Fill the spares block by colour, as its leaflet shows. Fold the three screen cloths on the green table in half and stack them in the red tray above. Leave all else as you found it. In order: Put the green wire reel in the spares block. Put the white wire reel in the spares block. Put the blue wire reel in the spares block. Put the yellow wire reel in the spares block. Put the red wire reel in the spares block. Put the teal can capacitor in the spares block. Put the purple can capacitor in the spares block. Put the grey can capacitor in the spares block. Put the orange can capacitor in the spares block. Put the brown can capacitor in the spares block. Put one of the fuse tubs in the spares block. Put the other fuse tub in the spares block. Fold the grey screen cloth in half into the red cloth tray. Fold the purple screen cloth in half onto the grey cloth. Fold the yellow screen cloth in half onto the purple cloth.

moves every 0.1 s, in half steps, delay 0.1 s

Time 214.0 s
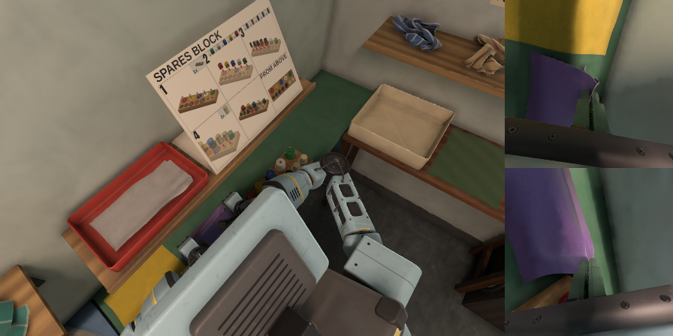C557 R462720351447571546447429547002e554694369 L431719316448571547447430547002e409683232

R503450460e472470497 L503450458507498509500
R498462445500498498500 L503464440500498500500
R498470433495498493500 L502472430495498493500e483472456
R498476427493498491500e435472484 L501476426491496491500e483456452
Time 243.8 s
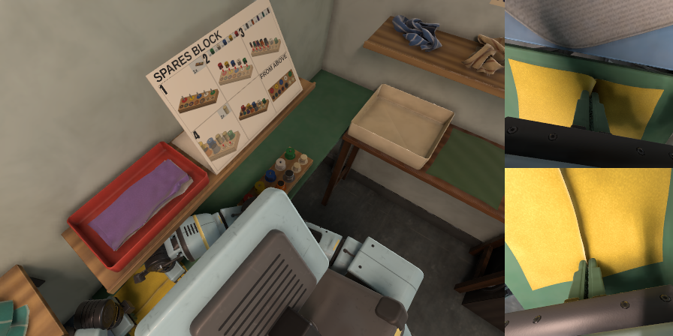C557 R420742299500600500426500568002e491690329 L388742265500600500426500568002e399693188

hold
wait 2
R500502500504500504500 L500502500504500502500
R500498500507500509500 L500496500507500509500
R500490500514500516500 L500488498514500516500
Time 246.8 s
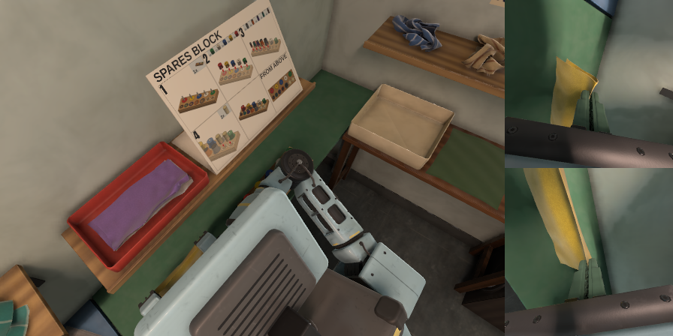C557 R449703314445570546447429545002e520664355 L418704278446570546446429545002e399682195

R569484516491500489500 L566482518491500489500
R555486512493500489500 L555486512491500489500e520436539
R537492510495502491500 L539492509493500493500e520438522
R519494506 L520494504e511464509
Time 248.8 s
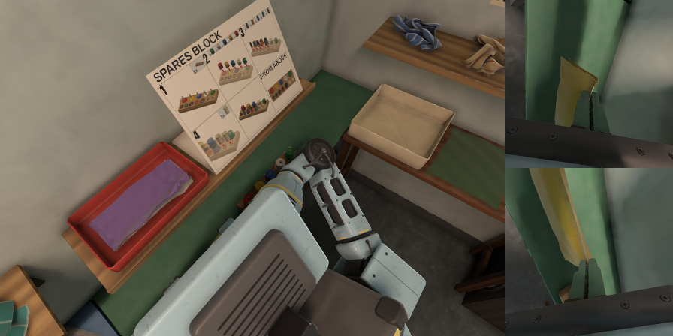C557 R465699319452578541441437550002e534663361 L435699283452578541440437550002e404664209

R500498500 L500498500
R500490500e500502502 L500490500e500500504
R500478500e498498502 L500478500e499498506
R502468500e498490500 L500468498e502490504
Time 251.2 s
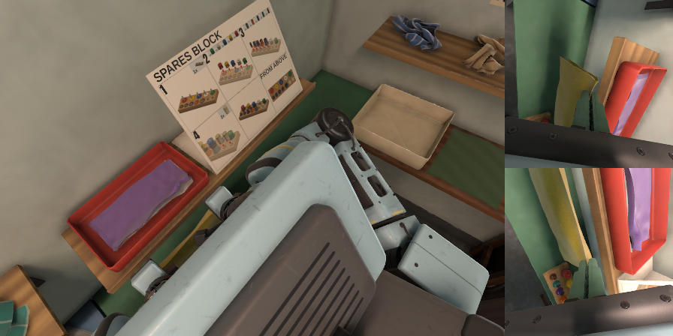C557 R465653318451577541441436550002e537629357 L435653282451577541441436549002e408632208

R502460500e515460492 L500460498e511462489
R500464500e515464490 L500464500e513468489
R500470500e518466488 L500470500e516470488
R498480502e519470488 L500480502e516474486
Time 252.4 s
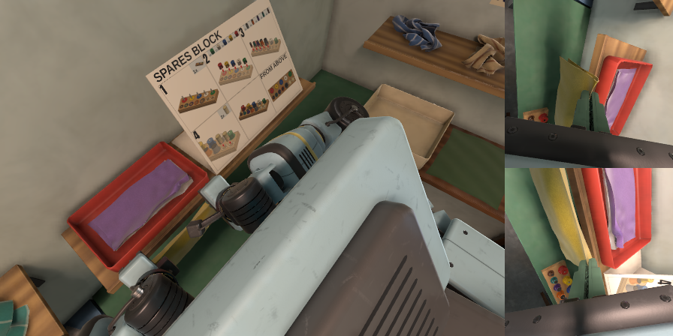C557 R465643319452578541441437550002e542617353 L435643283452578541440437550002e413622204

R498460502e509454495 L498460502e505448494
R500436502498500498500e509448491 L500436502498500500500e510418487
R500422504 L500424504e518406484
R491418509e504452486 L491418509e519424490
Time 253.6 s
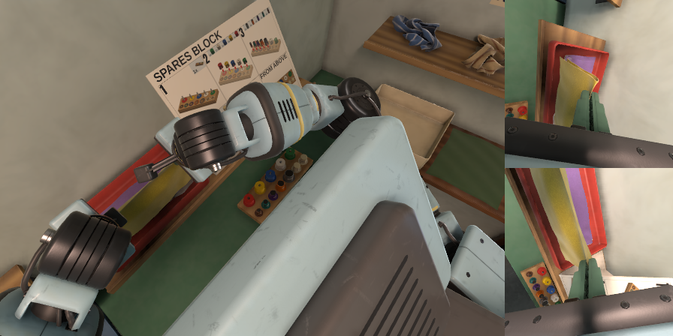C557 R449615332451577541441436549002e540599347 L419616296451577541441436550002e419599206

R453500541 L453500541
R457502537502500502500 L455504537
R460504536 L458506535502500502500
R460508534502500502500 L460506534504500502500
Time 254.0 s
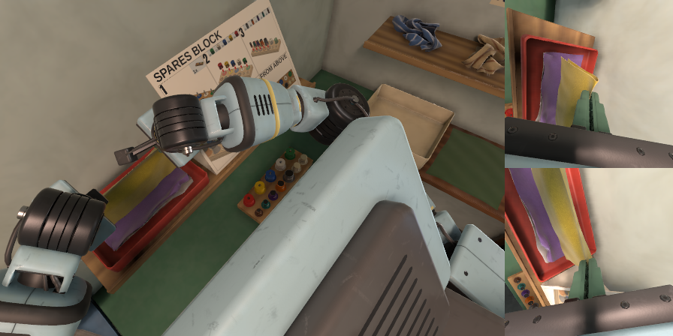C557 R439616341451577541441436549002e535600345 L409616305450577541441436550002e420601211

R462510534e475516491 L462508532
R464510530502500502500 L462510530
R467512528 L467512528502500502500
R471512527504500502500 L471512525
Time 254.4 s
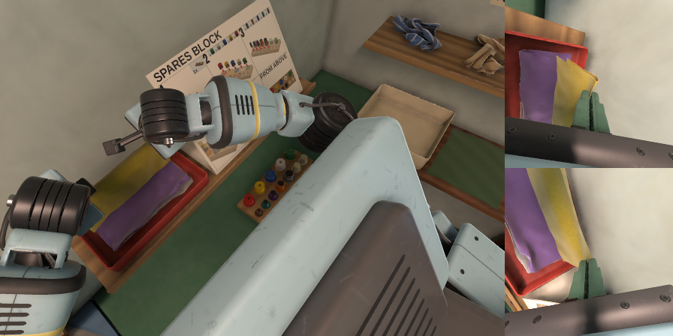C557 R431618348450576542441435548002e530603342 L400619312450576542442435549002e422603216

R475516523 L473516523502500502500
R475514521502500504500 L475514521502500502500
R478508520 L476510519
R478506520502500502500 L478506520502500502500
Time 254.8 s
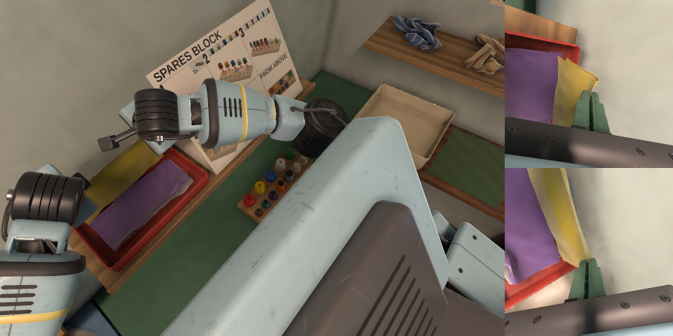C557 R425621353449574543443433548002e526605341 L395622317449575543443433548002e423606220

R480506518 L480504518504500502500
R486510513502500502500 L484508512
R493514505 L491514505
R502518498 L502518496500498502500
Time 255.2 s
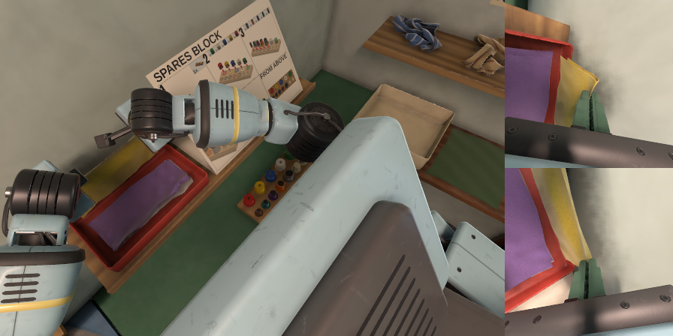C557 R421623356448573543444432547002e523606339 L391623320448573544444432547002e424607222

R511518491 L511520489
R518520486 L518520486
R520522484 L520520482
R522526482500502498500 L520524482
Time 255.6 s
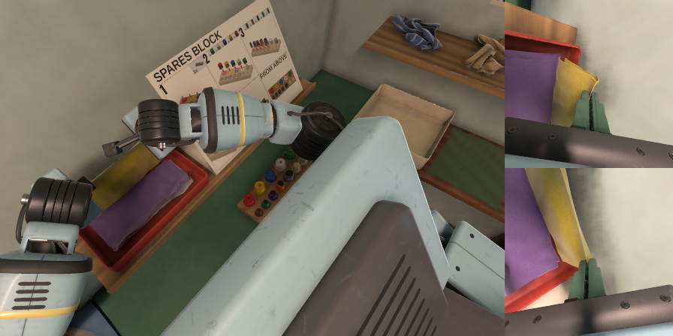C557 R424628354447573543444432547002e526609342 L393628318447573543444432547002e422609220

R522526482 L520528482
R522528482 L522530480498500498500
R522530482 L522528480
R522530482 L522528480
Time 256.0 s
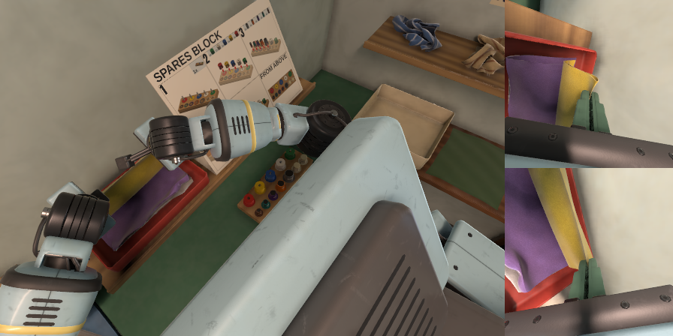C557 R428634350448573544444432547002e530611345 L398634314448573543444432547002e419612216

R522528480498500498500 L522530480
R522528480 L520530480
R522530482 L520530480498500498500e492506483
R522530482 L522530482
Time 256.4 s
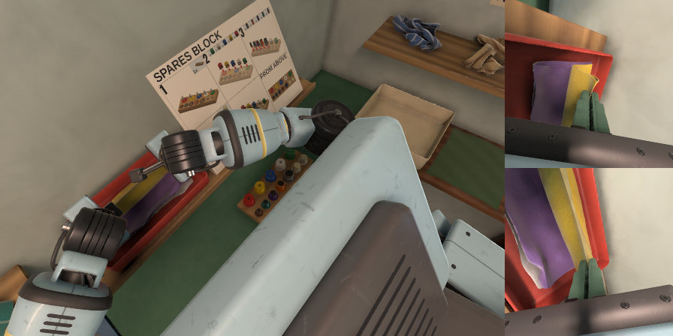C557 R433640346448574543443433547002e533614348 L403640310448574543443432547002e417616212

R522528482 L522528482
R520526482 L520526480498500500500
R520524482498500498500 L520524482
R520520484 L518518484498500498500
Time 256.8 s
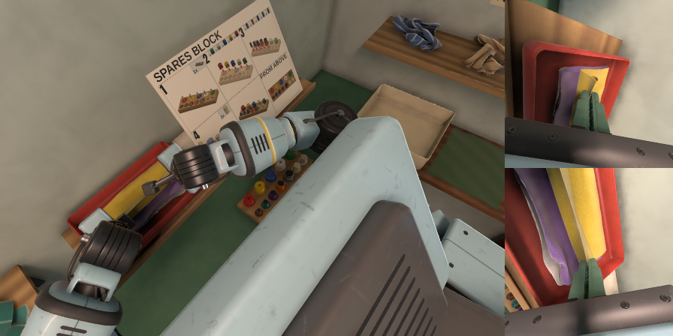C557 R438646342448574543443433548002e536617350 L408646306448574543443433548002e415617209

R518514486498500498500 L516514486
R513510489 L514510487498500498500
R509506493498500498500 L509508491
R504504496 L504504496
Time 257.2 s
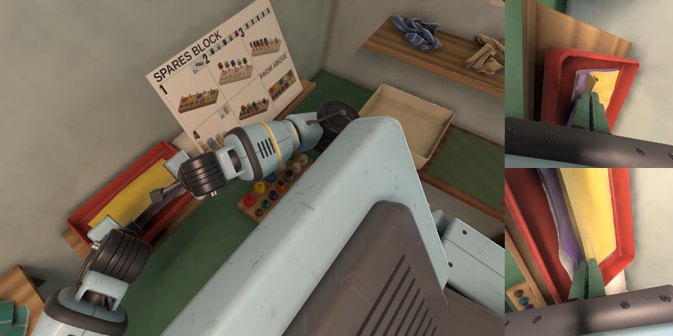C557 R441649339449575542442434548002e538618351 L411649303449575542442434548002e414619207

hold
hold
L500500500
R500500500500500500510 L500500500500500500510
R498498502500500500505 L498498500500500500505
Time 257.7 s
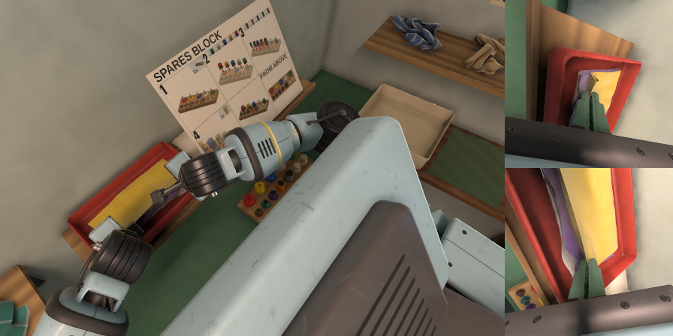C557 R442649339450576542442435549004e538618351 L411649303450575542442434548002e414619207

R498496502500500500506 L498498502500500500514
R496494504 L495494506
R494492503500500500512 L495492506500500500511
R494494503 L495494506
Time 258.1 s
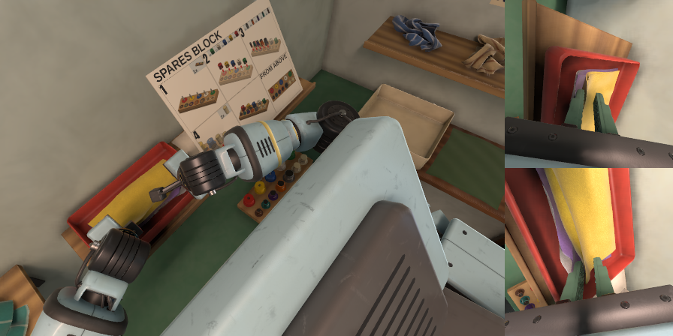C557 R441648339450576542442435549022e538618351 L411648303450575542442434548022e414619207

R496496504 L496496504
hold
R500498500 L500498500
R505492494 L504494496
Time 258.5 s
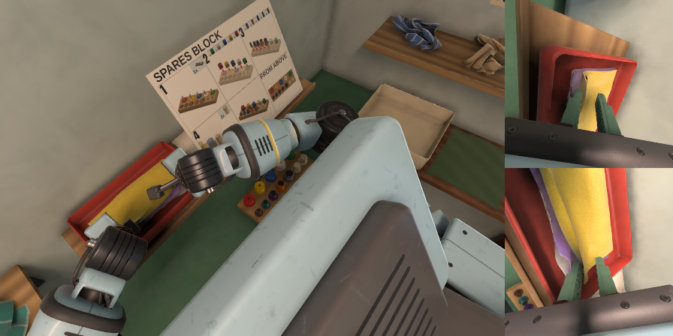C557 R440647340450576542442435549022e537618351 L410647304450575542442434549022e415618208

R509486491 L509486491
R514478487 L514478487
R518474484 L520474484
R522470482 L522470482
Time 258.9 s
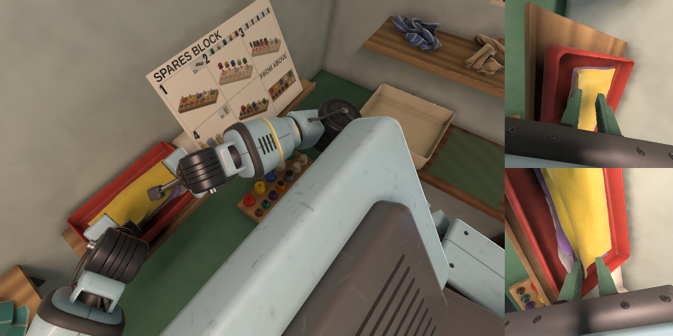C557 R442644338450576542442435549022e538616351 L412644302450575542442434548022e414617207

R524468481500500498513 L524466481498500500513
R529462475 L529462473
R536454468498500498527 L536456468498500498526
R543452461496500496500 L541454462496500496500e505466489
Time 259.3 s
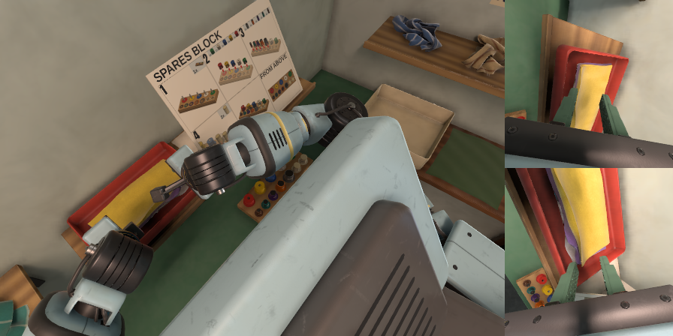C557 R448636333450576542442435549041e539612351 L418636297450576542442435549042e415613206

R545456459494500495540 L545454459495500493540e507464491
R549460457495500493535 L549460455495500493536e505468489
R549468455495500493539 L549470455494500495540e505474491
R541474462496500496500 L540474464494500495500e507468489
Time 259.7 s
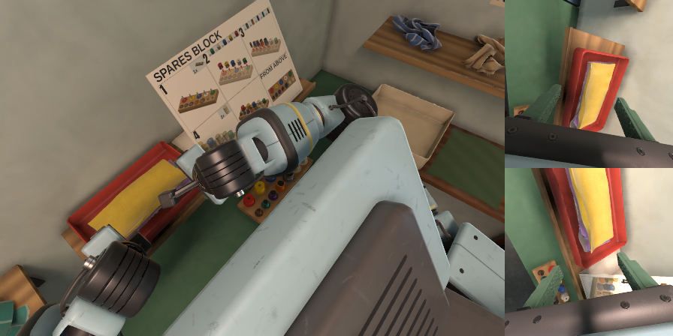C557 R459627324453579539439439551092e542606350 L428627288453579539439439551092e416606203

R529482475496500496500e511472495 L529482475e510464487
R516494488e508480497 L516494488e505476489
hold
hold
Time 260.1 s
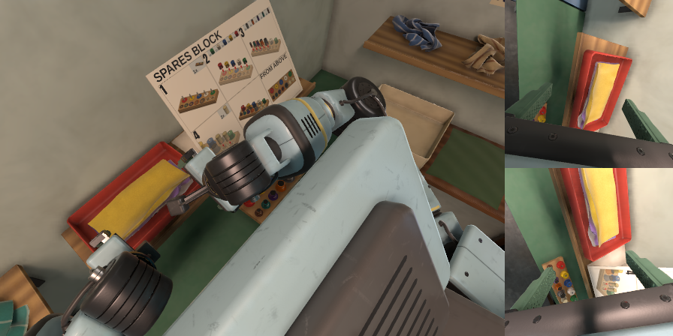C557 R464623319455581538438441552110e544601349 L434623283454581538438441552110e417600201

hold
L500500500
hold
hold
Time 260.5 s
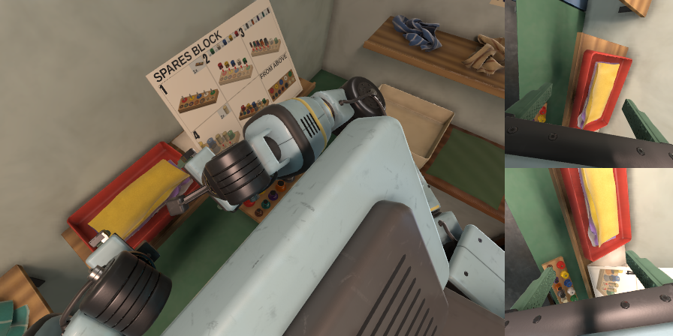C557 R464624319455581537438442552110e544601349 L434624283454581538438441552110e417600200

hold
hold
hold
hold
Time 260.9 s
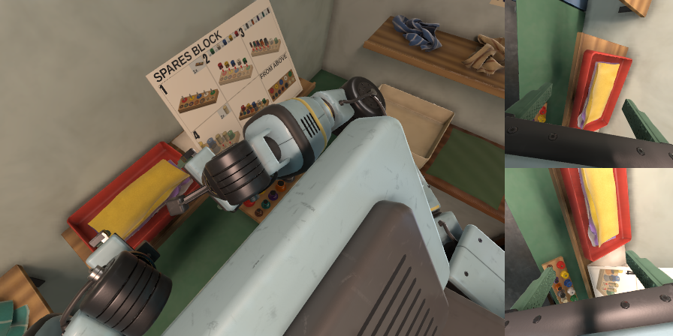C557 R464624319455581537438442552110e544601349 L434624283454581538438441552110e417600200

hold
hold
hold
hold
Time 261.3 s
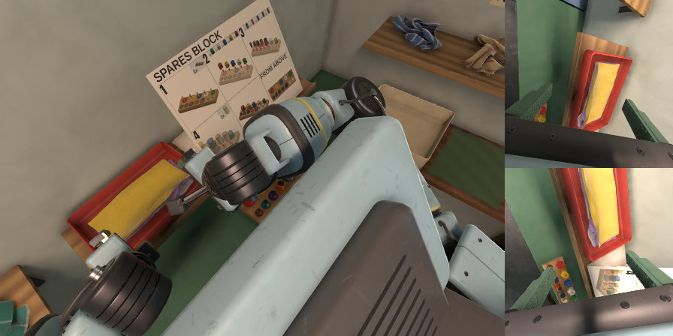C557 R464624319455581537438442552110e544601349 L434624283454581538438441552110e417600200

done
